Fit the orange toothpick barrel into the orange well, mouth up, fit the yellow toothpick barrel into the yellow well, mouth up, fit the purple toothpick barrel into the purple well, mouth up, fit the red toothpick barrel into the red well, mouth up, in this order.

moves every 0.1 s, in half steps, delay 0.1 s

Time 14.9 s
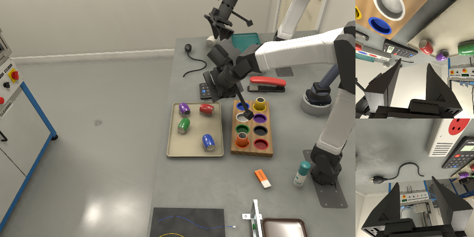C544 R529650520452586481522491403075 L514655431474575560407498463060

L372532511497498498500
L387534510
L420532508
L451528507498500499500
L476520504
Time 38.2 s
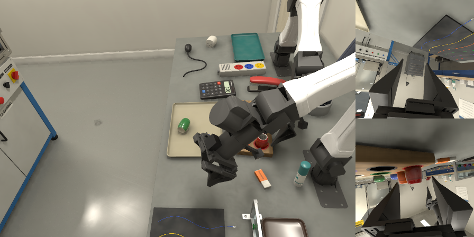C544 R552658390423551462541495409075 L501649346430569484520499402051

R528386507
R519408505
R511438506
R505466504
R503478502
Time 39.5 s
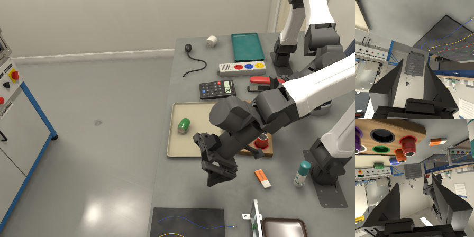C544 R556643391423550461541493409075 L501649346430569484520499402051

done
